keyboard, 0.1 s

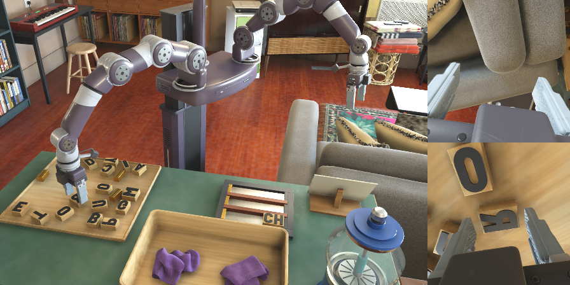R -447 849 973, 0 100 0, -81 0 59, 64. L 584 637 1326, 12 99 -10, -64 0 -77, 94. Base. Camera 895, 2 54 84, 100 -3 0

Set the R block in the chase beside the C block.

R> f1 x4
